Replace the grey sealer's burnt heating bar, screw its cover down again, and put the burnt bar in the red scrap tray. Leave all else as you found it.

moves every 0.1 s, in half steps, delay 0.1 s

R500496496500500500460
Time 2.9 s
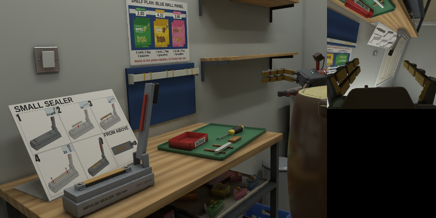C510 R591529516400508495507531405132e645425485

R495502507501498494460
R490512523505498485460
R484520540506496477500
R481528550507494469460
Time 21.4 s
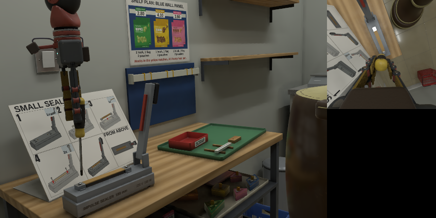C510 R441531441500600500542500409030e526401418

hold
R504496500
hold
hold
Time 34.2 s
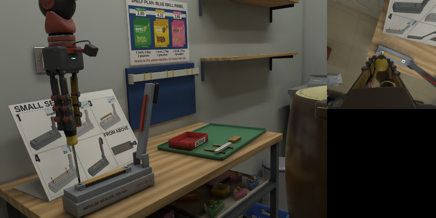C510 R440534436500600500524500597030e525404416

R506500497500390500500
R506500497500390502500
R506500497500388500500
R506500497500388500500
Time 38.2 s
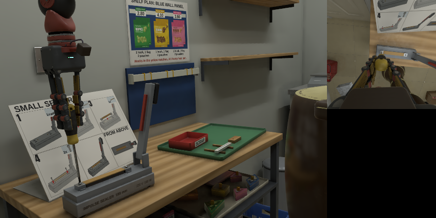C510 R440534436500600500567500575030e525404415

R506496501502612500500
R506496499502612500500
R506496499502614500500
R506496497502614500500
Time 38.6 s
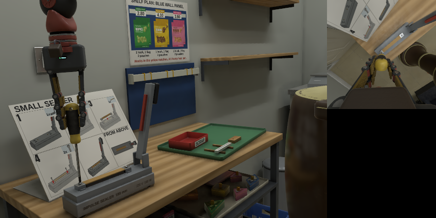C510 R441534436500600500600500502030e525404416

R508496497502604500500
R506500497500566500500
R504502498500518500500
R502502500500458500500
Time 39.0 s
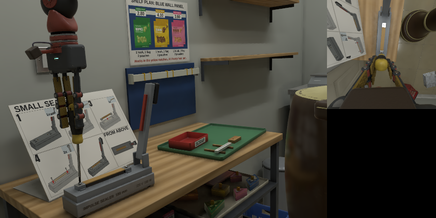C510 R441534436500600500578500437030e526403416

R502500500500412500500
R502500500498390500500
R500498500498386500500
R500498500498388500500
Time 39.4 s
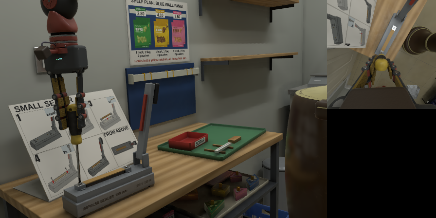C510 R441534436500600500599500483030e525404416

R502498498500388500500
R502498496500386500500
R502498496500386500500
R502498498498388500500
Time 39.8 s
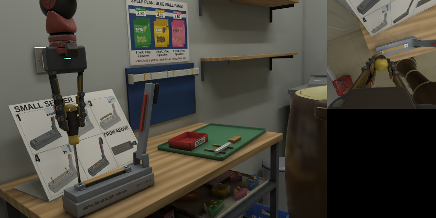C510 R440534436500600500579500562030e525404415

R502498498498388500500
R504498498498386500500
R504498496500386500500
R504498496500388500500
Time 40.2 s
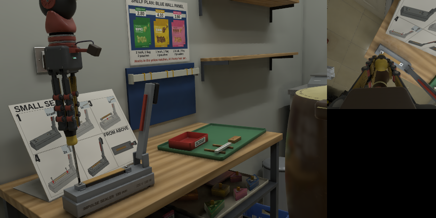C510 R440534436500600500507500600030e525404415

R504498496500388500500
R504498496500388500500
R506498497500386500500
R506498497500386500500
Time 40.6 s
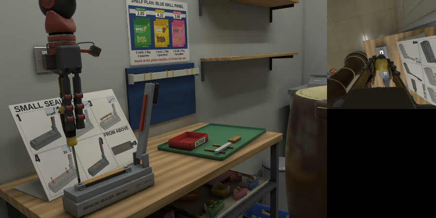C510 R440534435500600500431500573030e525404415

R506498497500388500500
R506498497500388500500
R506498499500386500500
R506498499498386500500
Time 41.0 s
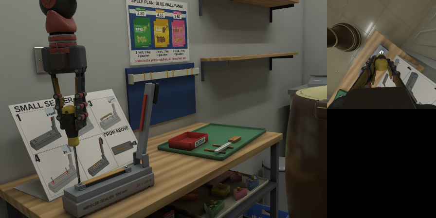C510 R441534435500600500400500498030e526404415

R506498501498388500500
R506498501500388500500
R506498499500394500500
R506498499500434500500
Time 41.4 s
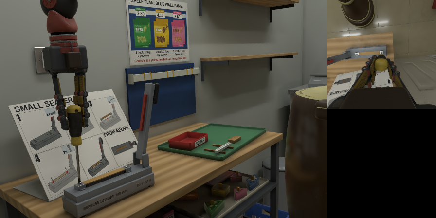C510 R441534435500600500434500425030e526404415

R504498500500476500500
hold
hold
R504496498
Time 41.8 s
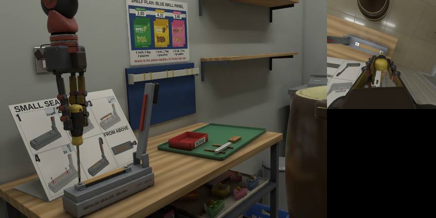C510 R441534435500600500460500408030e526404415

R504492498500508500500
R504492498502546500500
R502492498502588498500
R502494496502610498500
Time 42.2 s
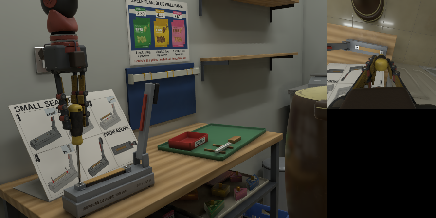C510 R442534435500600500440500420030e526403415

R500496496502614500500
R500496498502612500500
R500494500502612500500
R500494500502612500500
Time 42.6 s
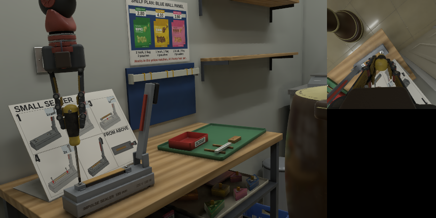C510 R441533435501600500400501490030e526404415

R500496500502612500500
R502496500502614500500
R502496500502614500500
R502496500502612500500
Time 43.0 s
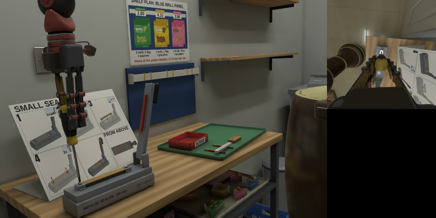C510 R440533435501600500426500567030e525404415

R502496502502612500500
R502496502502612500500
R504496502500612500500
R504496502502614500500
